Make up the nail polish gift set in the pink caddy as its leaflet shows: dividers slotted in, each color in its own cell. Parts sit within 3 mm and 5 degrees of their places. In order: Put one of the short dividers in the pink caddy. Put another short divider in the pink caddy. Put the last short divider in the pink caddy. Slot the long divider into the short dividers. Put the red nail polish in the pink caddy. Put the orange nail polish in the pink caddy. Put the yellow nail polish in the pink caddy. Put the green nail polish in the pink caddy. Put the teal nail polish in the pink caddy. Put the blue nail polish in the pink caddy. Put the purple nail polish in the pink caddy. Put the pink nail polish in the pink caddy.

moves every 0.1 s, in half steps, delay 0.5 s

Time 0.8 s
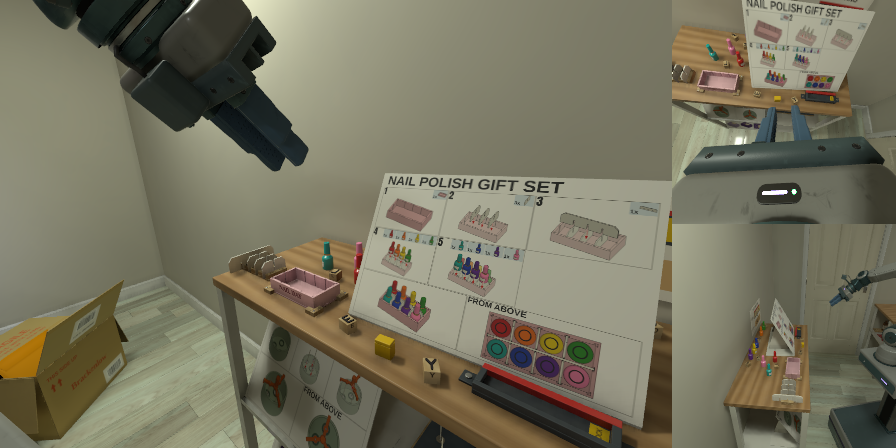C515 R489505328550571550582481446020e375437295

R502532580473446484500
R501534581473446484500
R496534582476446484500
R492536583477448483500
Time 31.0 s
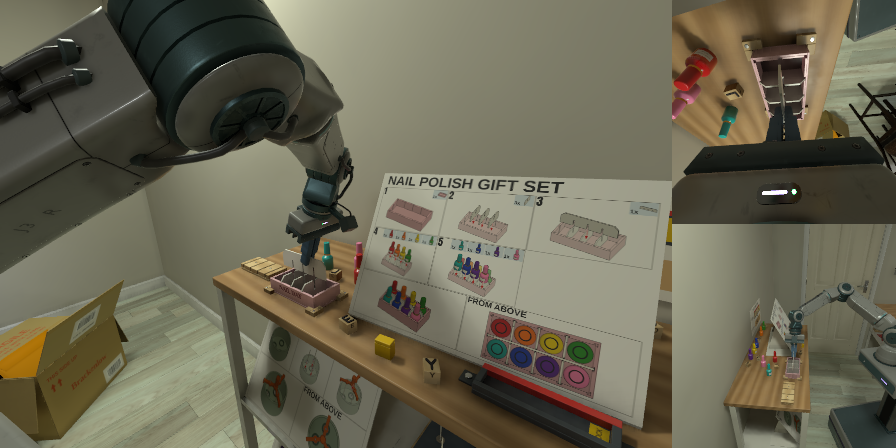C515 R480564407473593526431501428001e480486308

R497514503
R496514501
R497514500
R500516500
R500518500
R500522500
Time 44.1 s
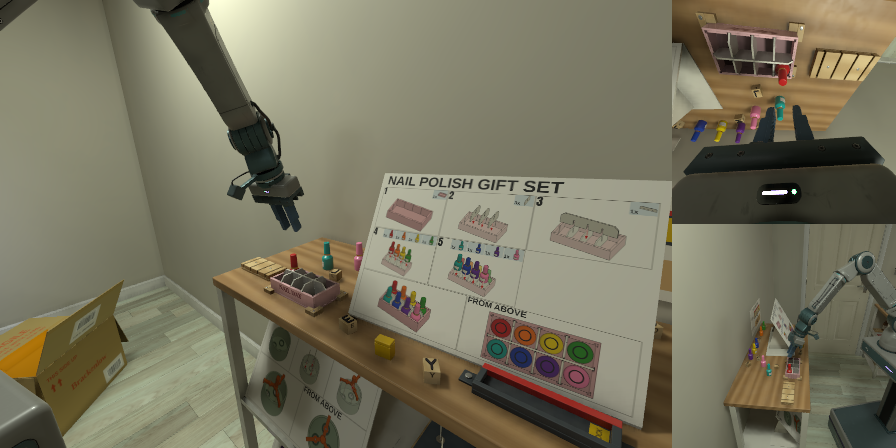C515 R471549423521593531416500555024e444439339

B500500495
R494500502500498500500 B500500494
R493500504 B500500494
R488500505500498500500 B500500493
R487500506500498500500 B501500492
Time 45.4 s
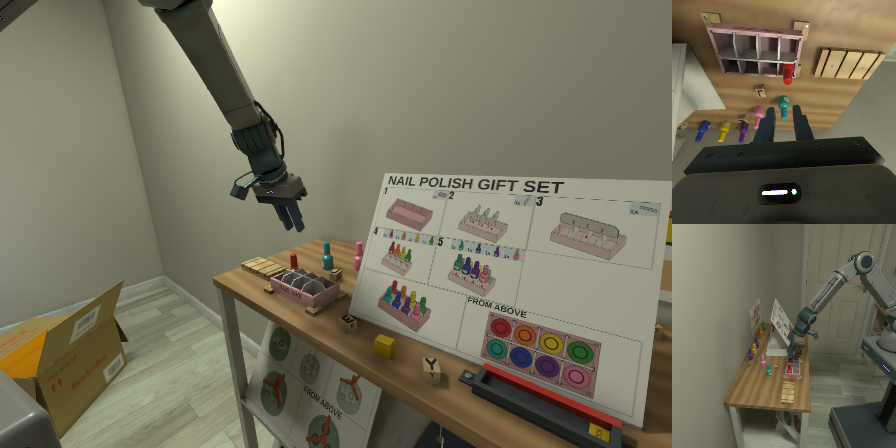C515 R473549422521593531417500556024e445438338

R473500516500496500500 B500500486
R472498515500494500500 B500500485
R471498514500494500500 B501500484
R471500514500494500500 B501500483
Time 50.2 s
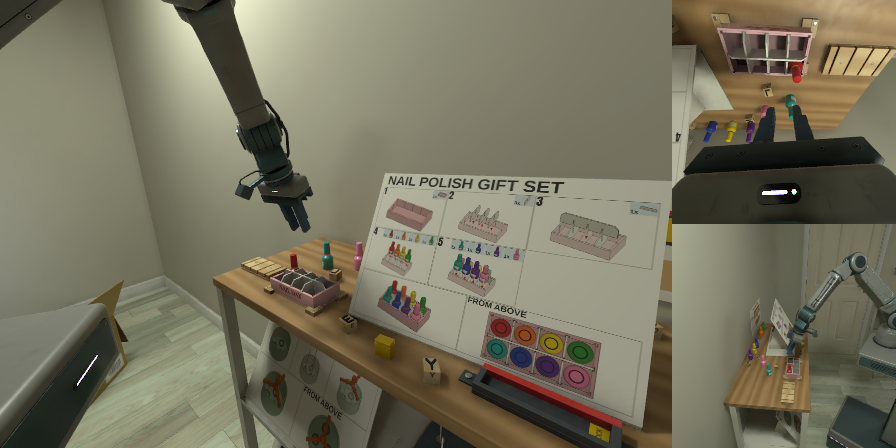C515 R477549420522593530419501558024e456441333

R453498524500492502500e487502517 B501500479
R455498522500492500500e487502517 B500500479
R458500523500492500500 B500500479
R458500524500492500500 B501500480
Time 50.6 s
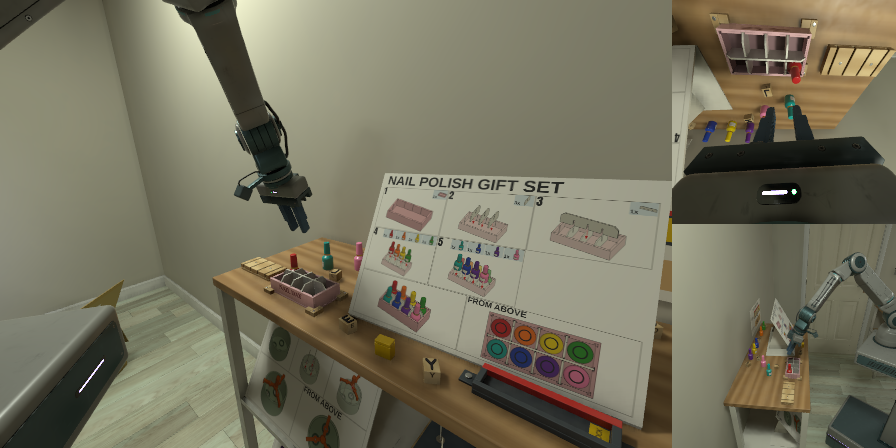C515 R477549420522592531419500558024e457442332

R458500522500492500500 B501500481
R460500521500492500500 B500500481
R460500519500492500500 B500500481
R460500520500492500500 B501500482
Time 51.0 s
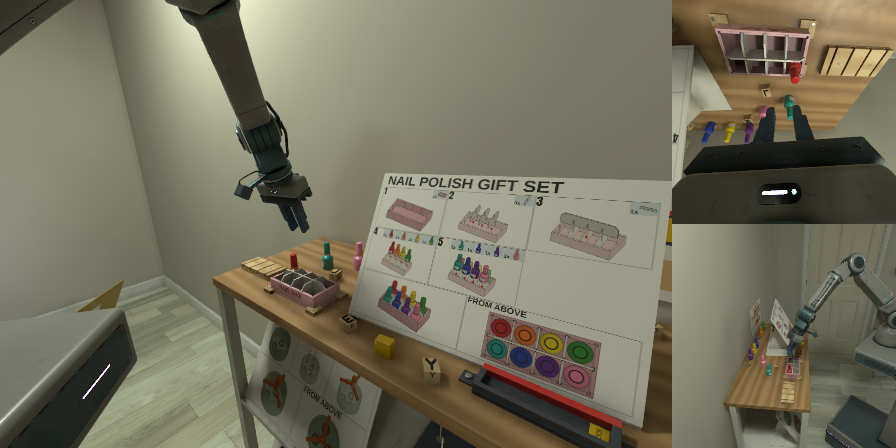C515 R476549420522593531418500558024e458442332

R463500520500492500500 B501500483
R463500521500492500500 B501500484
R463498519500492500500 B500500484
R467498517500494500500 B500500485
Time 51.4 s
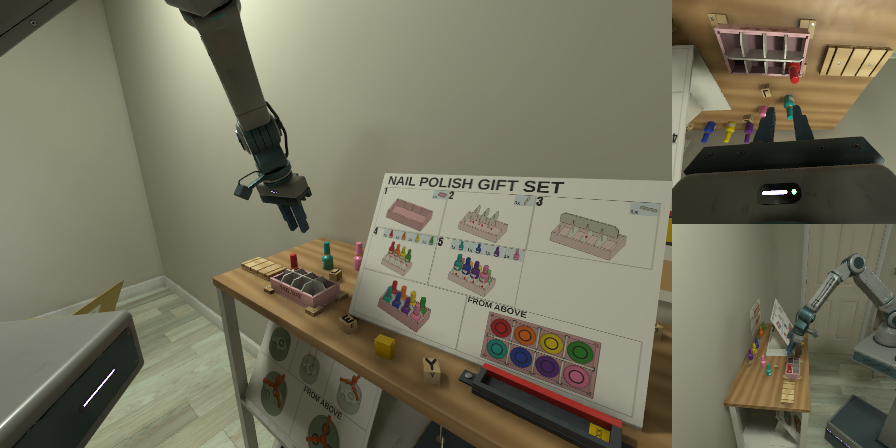C515 R476549421522593531419500558024e459443331

R469500517500494500500 B500500485
R471500517500494500500 B501500486
R471500515500494500500 B501500487
R472498513500494500500 B500500488
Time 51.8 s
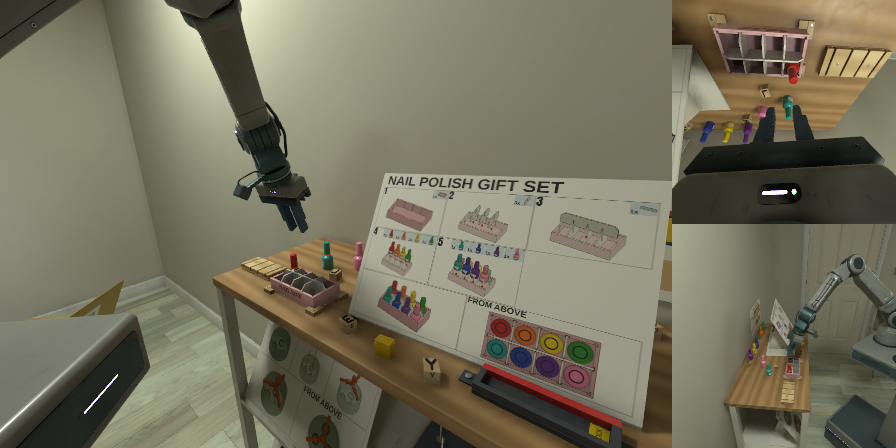C515 R475549421522593531418500557024e459444331

R472500513500494500500 B500500489
R473500514e498506507 B500500489
R478500512500496500500e500504506 B500500490
R480500512500496500500e498502507 B500500491
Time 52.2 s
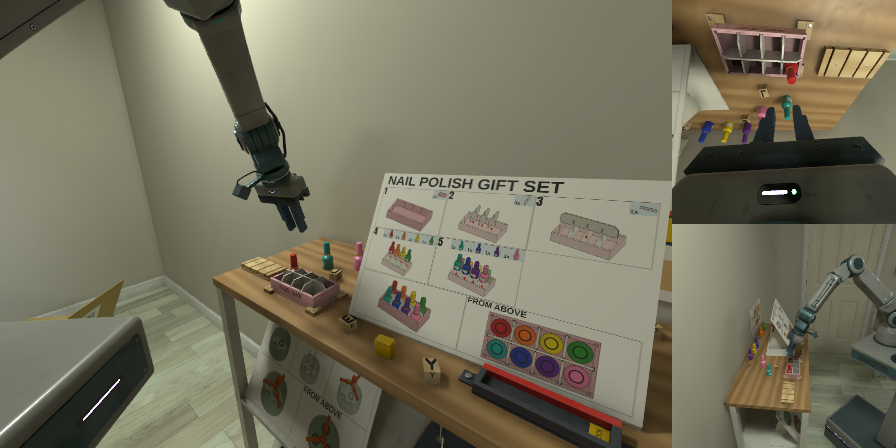C515 R475549421522593531418500557024e459444331

R478500511500496500500e494502508 B501500492
R480500510500496500500 B501500492
R484498509500496500500 B500500493
R485498507 B500500494
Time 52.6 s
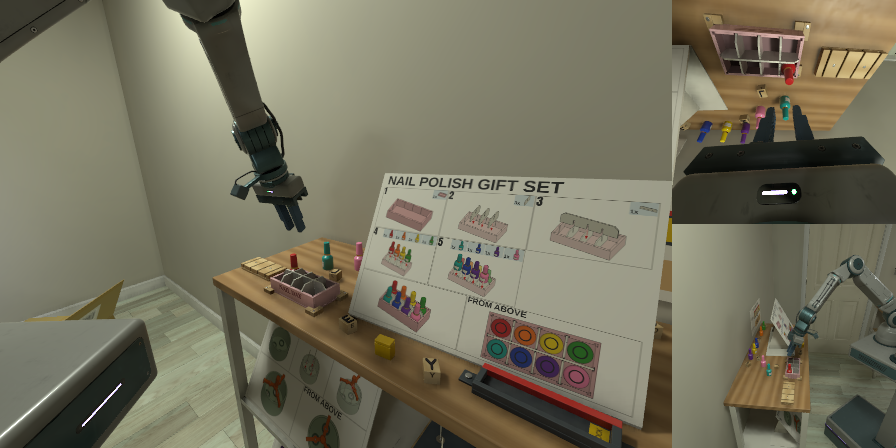C515 R474549422522593531418500557024e460445331

R485500507500498500500 B500500495
R487500506500496500500 B500500495
R489500506 B500500496
R491500503 B500500497
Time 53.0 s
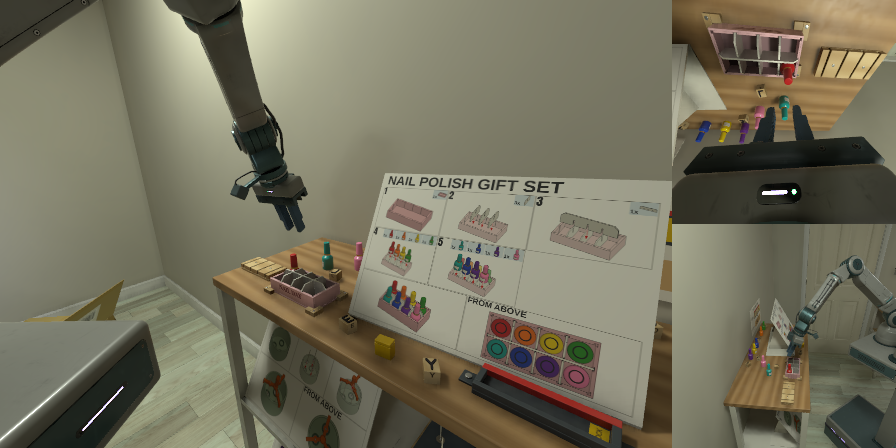C515 R474549422521593531417501556024e460445331

R492500503
R492500503500498500500
R494500502
R496500501
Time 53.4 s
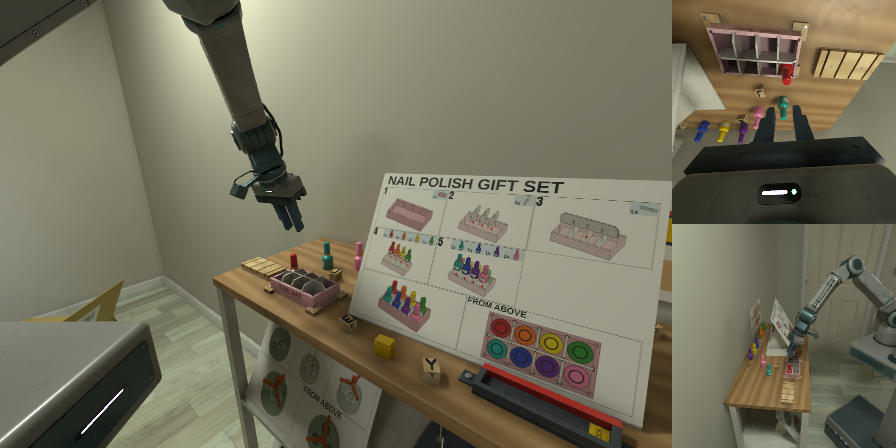C515 R473549423521593531417501556024e460445331

B501500502
B502500504
R499498498 B502500506
B503500507
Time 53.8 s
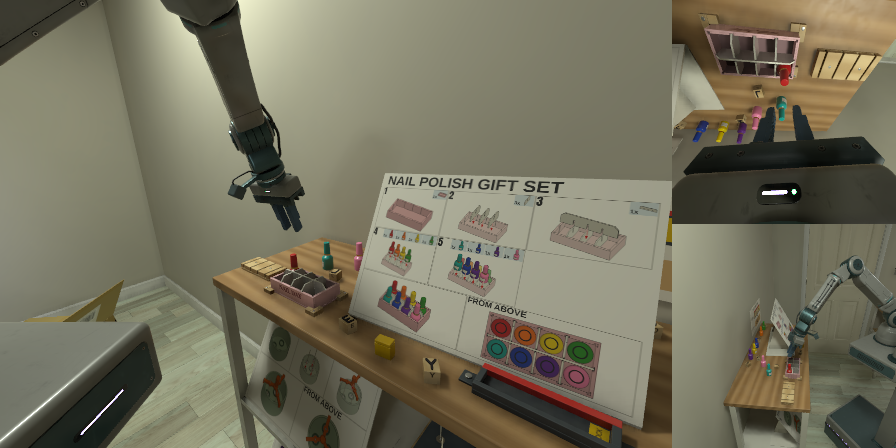C515 R472549423521593531417501555024e460446331

R499500496502502499500 B503500507
R504500494 B503500508
R506500492500502500500 B504500509
R506500492500504500500 B505500510
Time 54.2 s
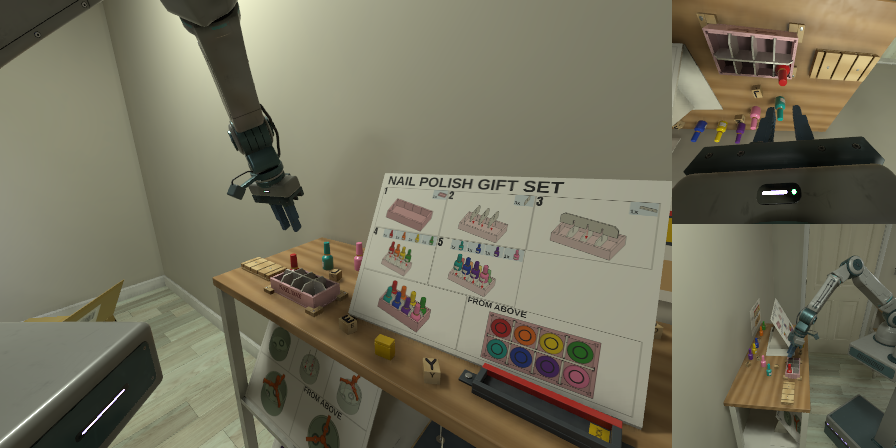C515 R471549423521593531416501555024e460446332

R508500491500504500500 B505500511
R510500491500504500500 B505500512
R509498489500504500500 B506500513
R511498489500504500500 B506500514
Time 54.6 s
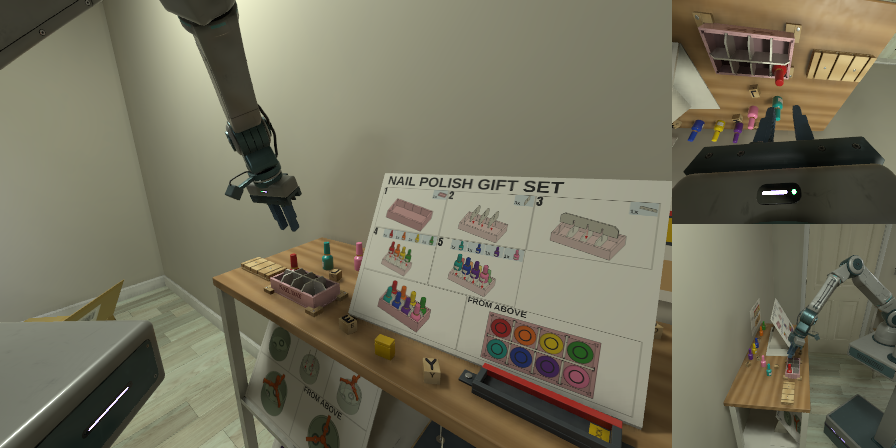C515 R470549424521592532416500554024e460445333

R513500486500506500500 B506500514
R513500484500506500500 B507500515
R513500485500506500500 B508500517
R515500484500506500500 B508500518
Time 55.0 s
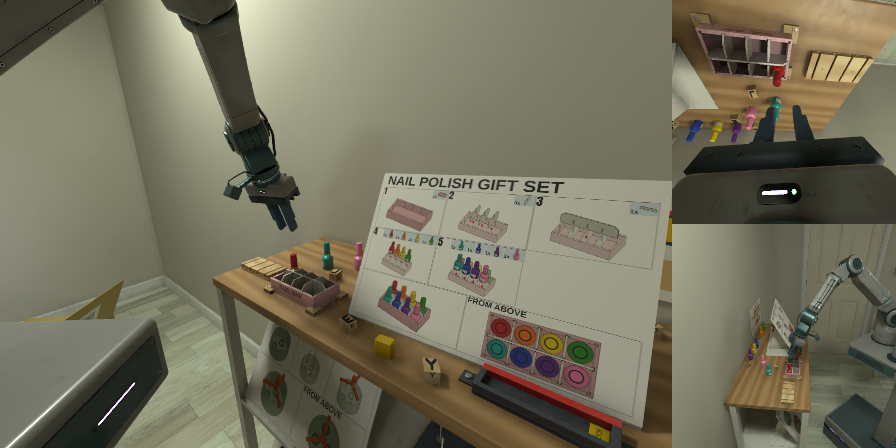C515 R469549425521593532416500553024e460444334

R515500484500506500500 B508500518
R517500482500506500500 B508500519
R519500482500508500500 B509500520
R519500482500508500500 B510500520
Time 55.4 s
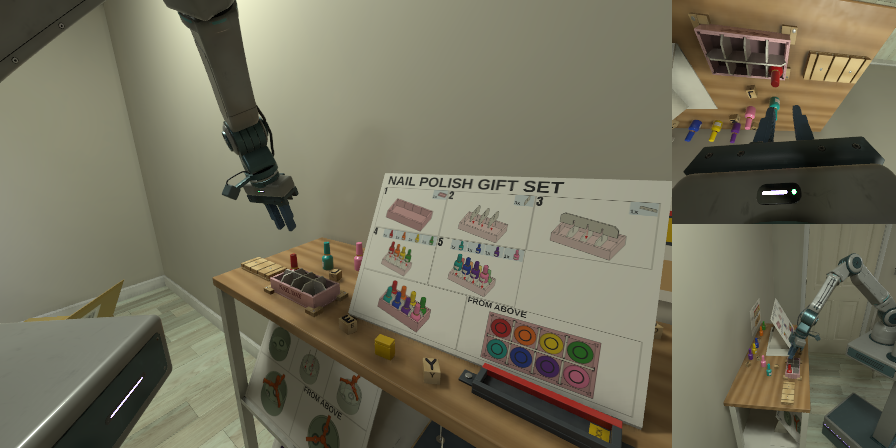C515 R468549425520592532415500553024e460443335

R521500480500508500500 B510500521
R523500479498508500500 B510500522
R520498479500508500500 B510500523
R522498480500508500500 B510500523
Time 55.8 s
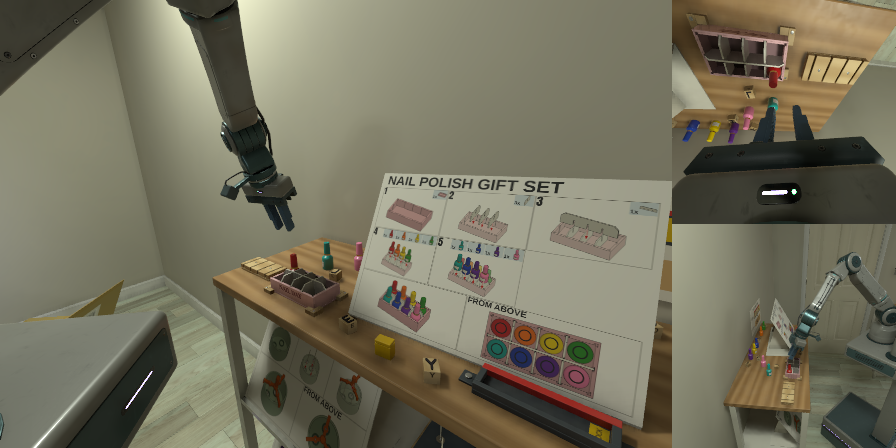C515 R467549425520592532415500552024e461441336

R524500478500508500500 B510500523
R524502476500510500500 B511500523
R525500477500510500500 B511500524
R525498477500510500500 B511500525
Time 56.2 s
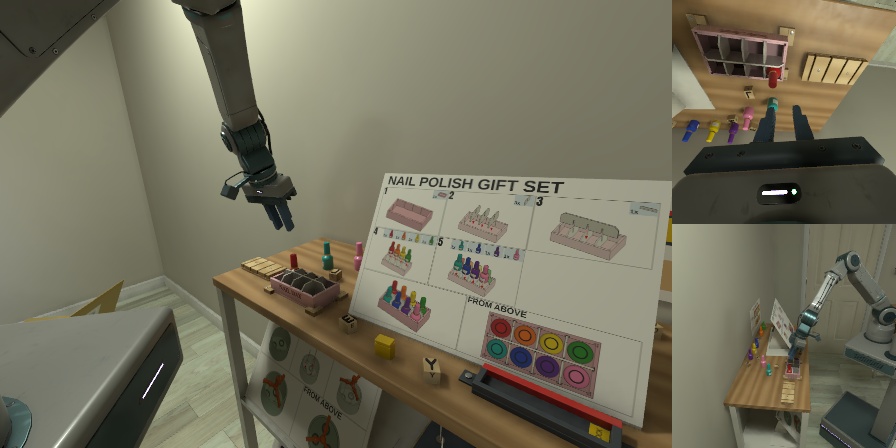C515 R467549425520593532415500552024e462440338

R525500475500510500500 B511500525
R526500476500510500500 B511500525
R526500476500510500500e510494484 B511500525
R527500475500510500500e511494484 B512500526
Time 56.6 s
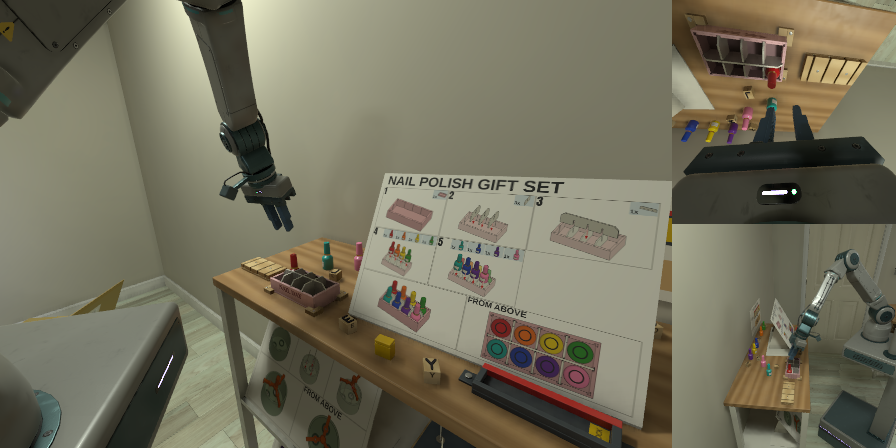C515 R467549425520592532415500552024e463438339

R527500475500510500500e505492486 B512500526
R528500476498510500500e501490486 B512500526
R526498474498510500500 B511500526
R529500473500510500500 B511500526
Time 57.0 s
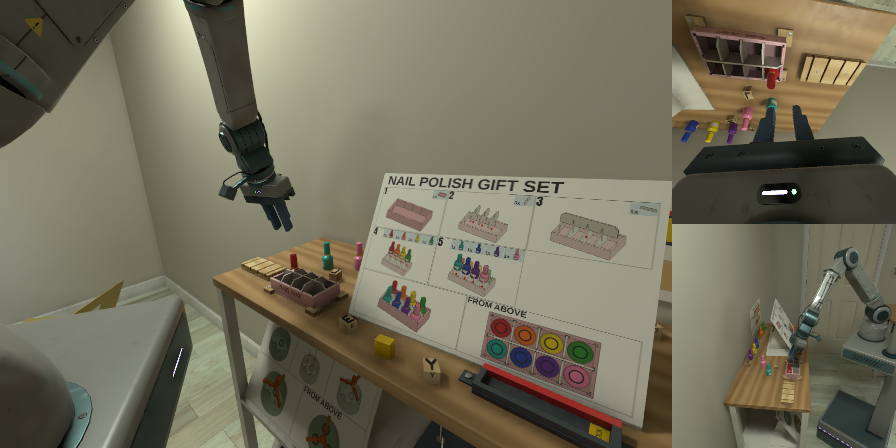C515 R466549425520592532415500552024e463436341

R530500474500510500500 B512500525
R530500476500510500500 B512500525
R530500477500510500500 B511500525
R527500475500510500500 B511500525
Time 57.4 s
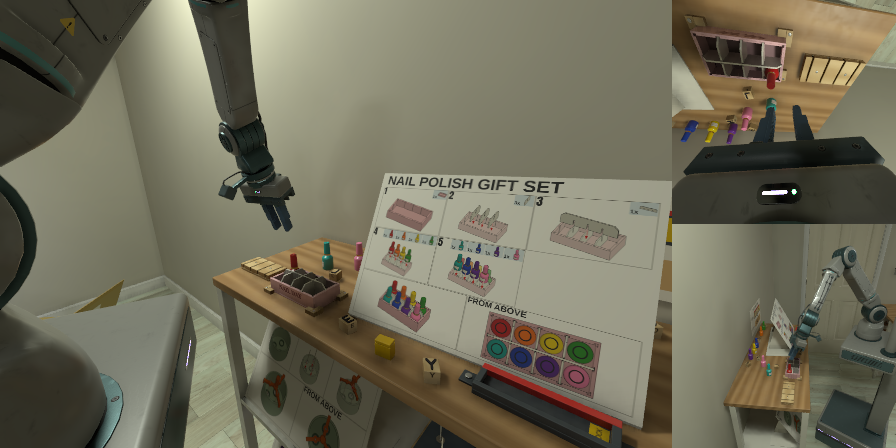C515 R466549425520593532415500552024e465434343

R526500475500510500500 B511500525
R528500476500510500500 B511500525
R529500476500510500500 B511500524
R527500476500510500500 B511500523
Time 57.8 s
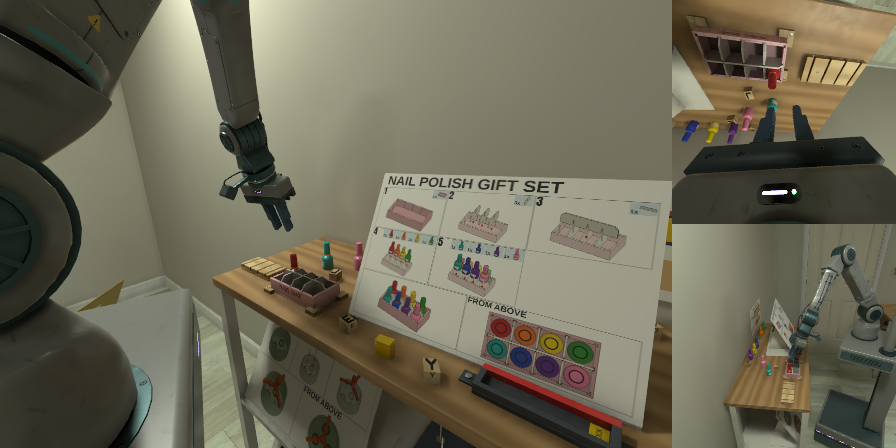C515 R467549425520593532415500552024e465432345

R529500477500510500500 B511500523
R528500477500510500500 B510500523
R526498479500508500500 B510500522
R524498479500508500500 B509500521
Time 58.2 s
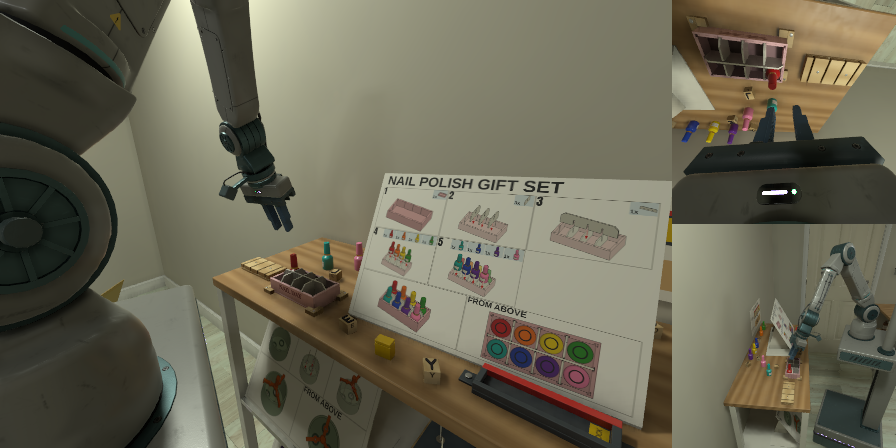C515 R467549424520593532415500552024e465430347

R527500478500510500500 B509500520
R525500479500510500500 B509500520
R523500481498508499500 B509500519
R523500481498508499500 B509500518
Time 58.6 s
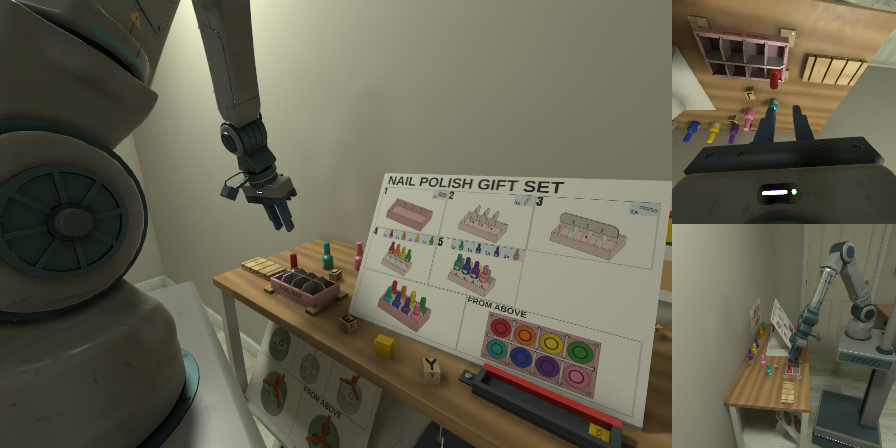C515 R467549424520593533415500552024e465428349

R523500482500508500500 B508500517
R523500484500506500500 B507500517
R519500482500506500500 B507500516
R518500484500508500500 B507500515
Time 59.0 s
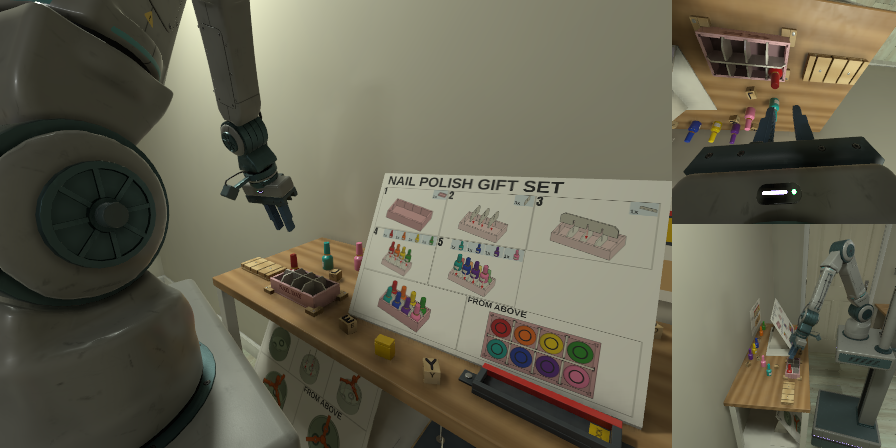C515 R468549424520593532415500553024e465427350

R520500486500508500500 B507500514
R521500486500506500500 B506500513
R518500487500504500500 B505500511
R516500488500504500500 B505500510
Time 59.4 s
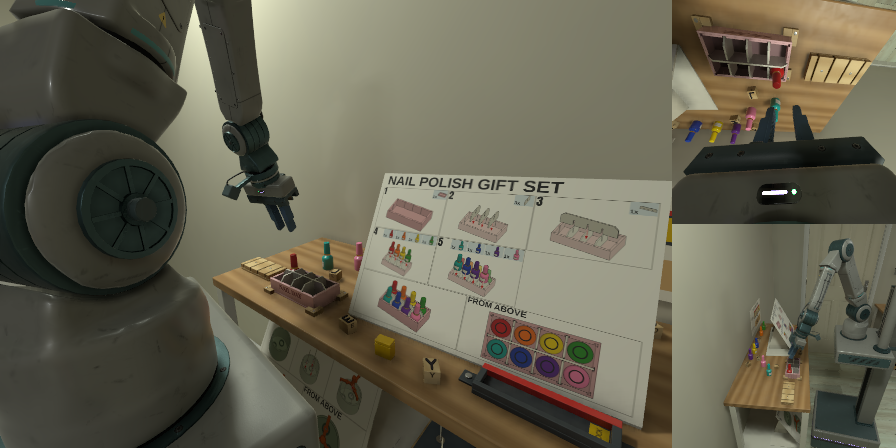C515 R468549424520593532415500553024e465425351

R515500490500506500500 B505500510
R514500492 B504500509
R511500492500504500500 B503500508
R510500490500504500500 B503500506
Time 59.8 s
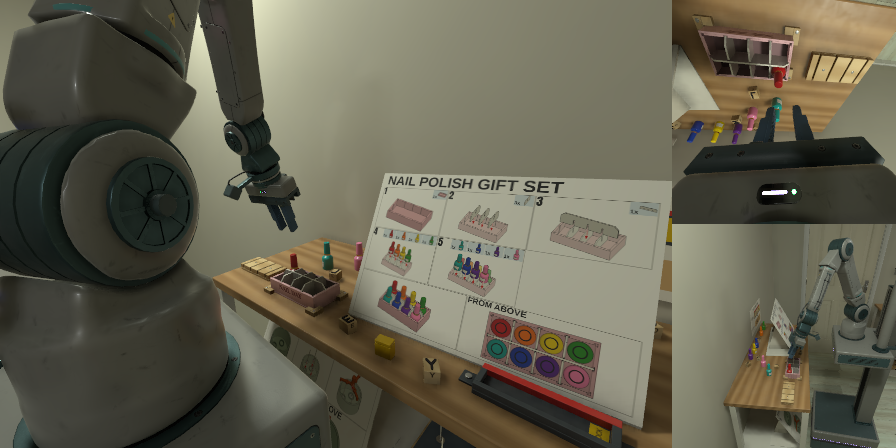C515 R470549423520593532416500554024e465425352

R511500493e509498496 B503500506
R510500494500502500500 B502500504
R509500496500504500500 B502500503
R507498497 B501500502
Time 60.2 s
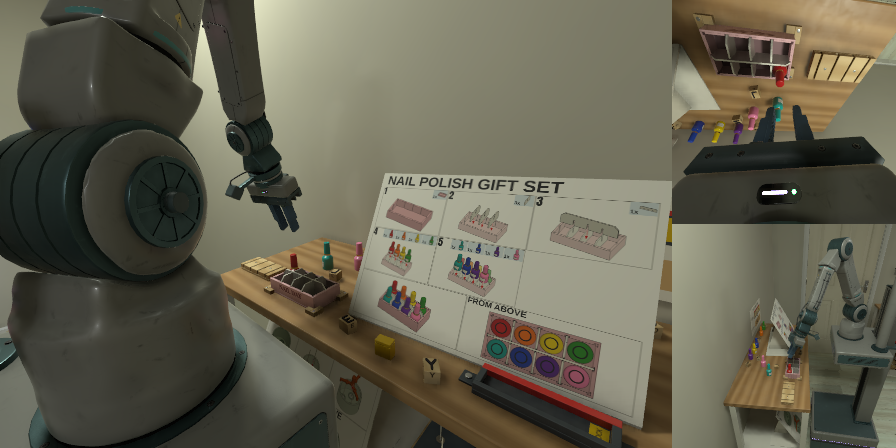C515 R470549423520593532416500554024e466424353

R505498499
R504500498
R504500498500502500500
hold
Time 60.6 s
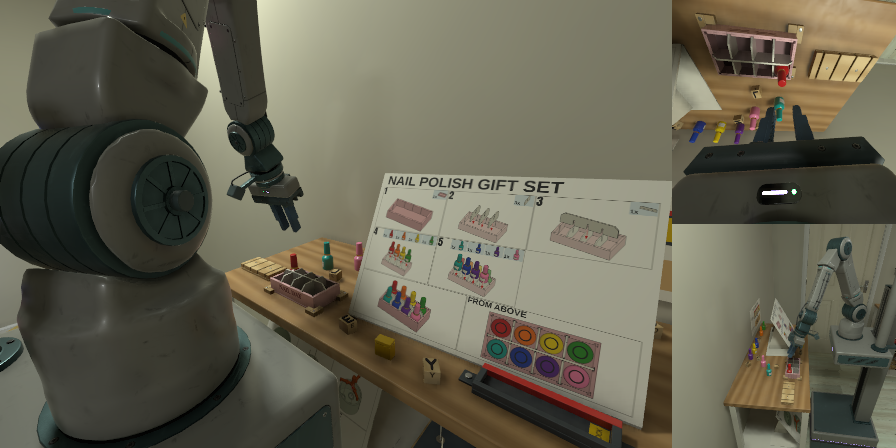C515 R471549423520593532416500555024e467424353

hold
hold
R520492505500506500518
R544482512497512501500
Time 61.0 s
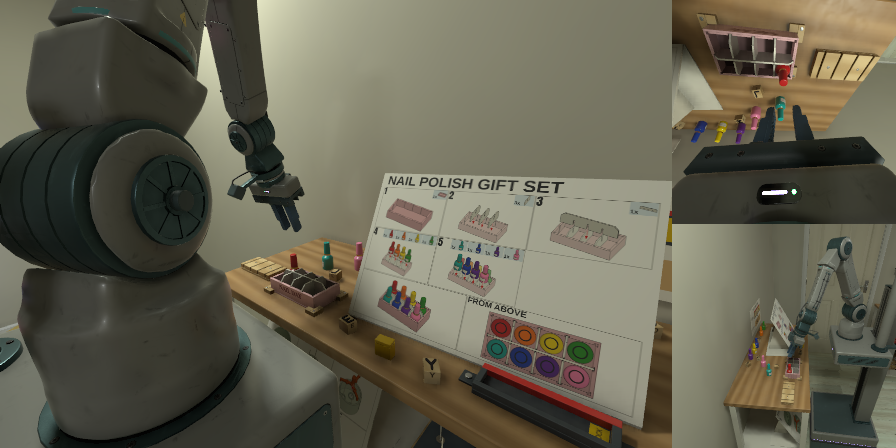C515 R472549423521593531417500555024e467423353

R570472519495516501500
R589466523495522501500
R596464527495524501500
R597462528495524501500
R597462528493524500500
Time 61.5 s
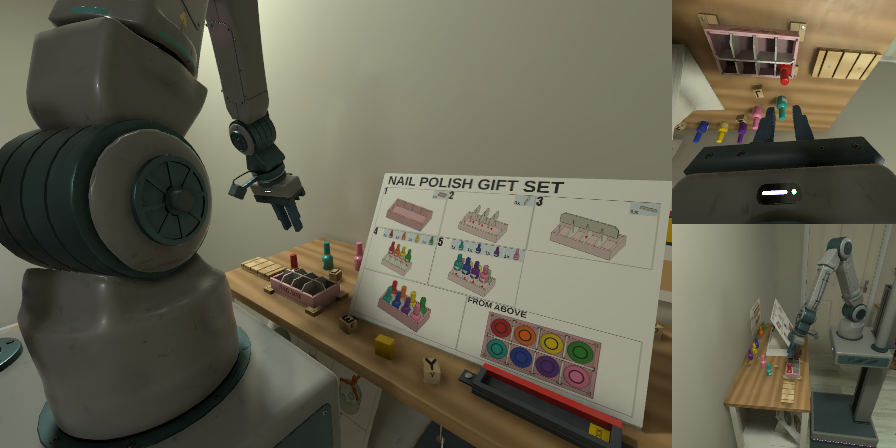C515 R474548423522593531418500557032e467423353

R597462528493526500500
R599464525492526502500
R602466517492526502500
R604472502493526503500
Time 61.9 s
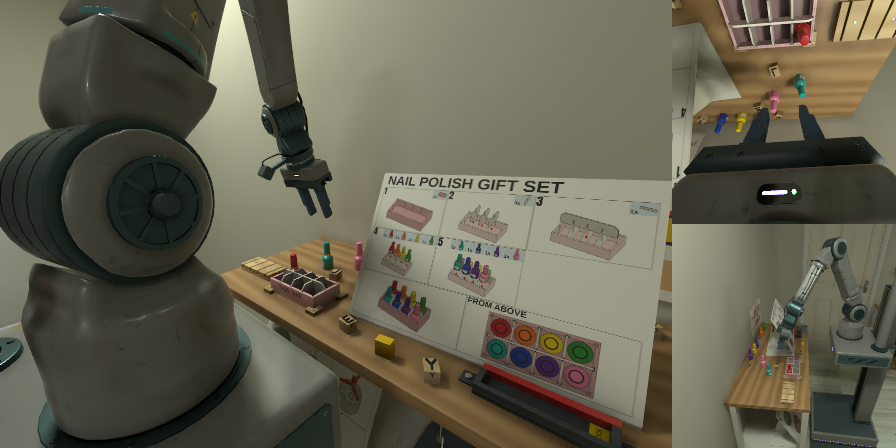C515 R491541428525594524428502569042e476424351

R604480485495528501500e543520502
R601490467495528501500
R599500455496530502500
R596510445493532503500
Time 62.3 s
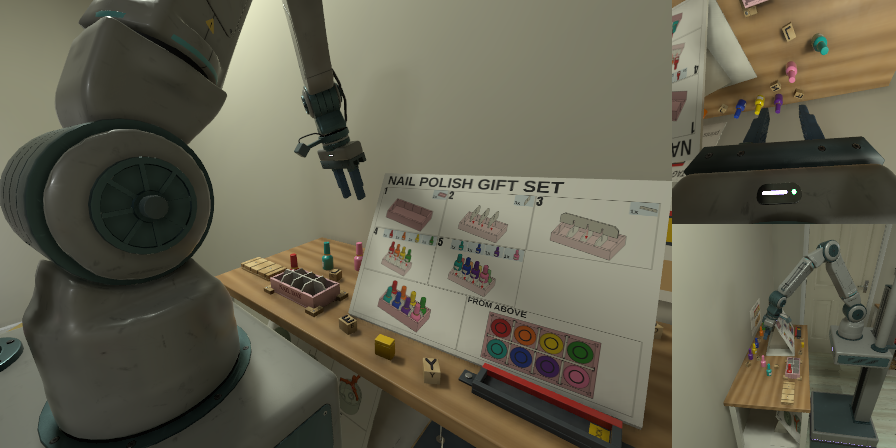C515 R512533434527595513442505581042e484428354

R592518441491534504500
R588528439490536505500
R583536440491536507500
R573546444493532503500
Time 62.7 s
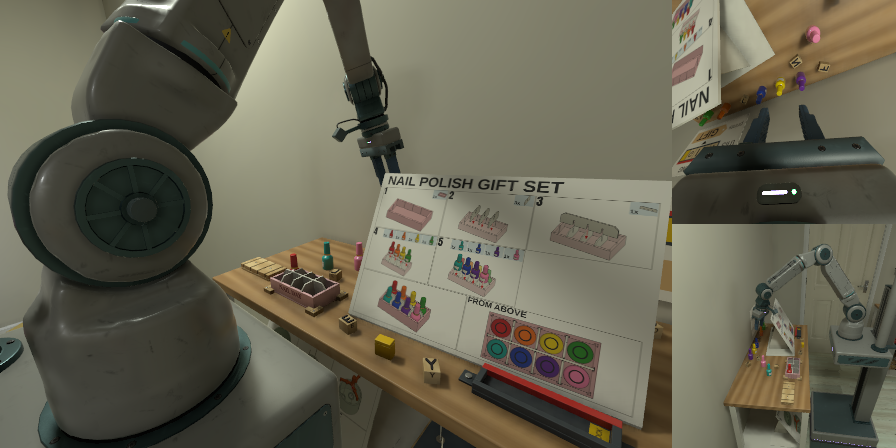C515 R534529431527596503459508591042e493432355

R563554449496528502500
R551556454497522501500
R545556459499516497500e534526497
R539556463502510497500
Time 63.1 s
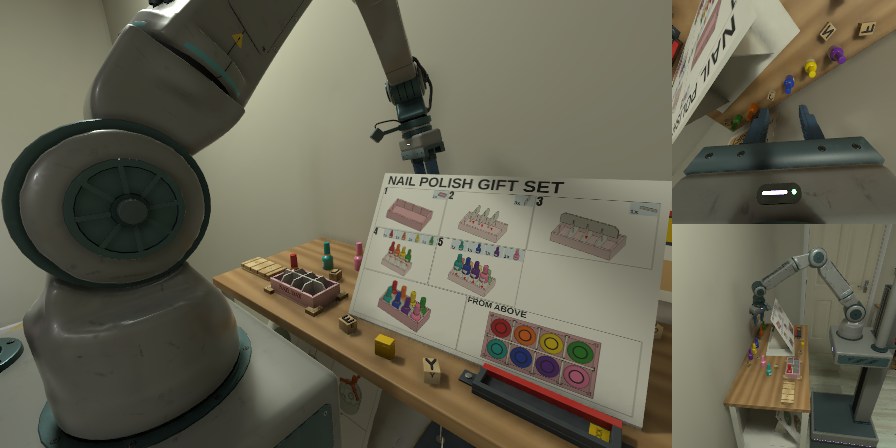C515 R554533418522597491483513598042e502437355

R537554466502508497500
R537552469502502497500
R535550472505498496500
R529538475505496496500
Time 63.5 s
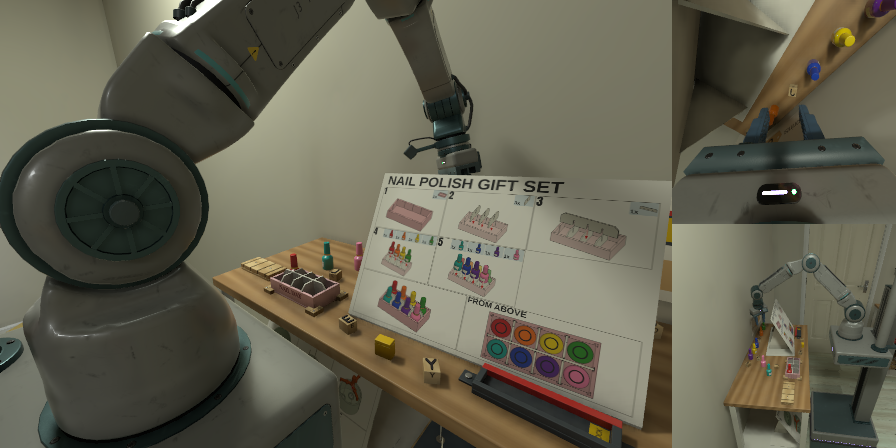C515 R568544407517597483504516599042e510444356

R522524483504494498500
R511512493
hold
hold
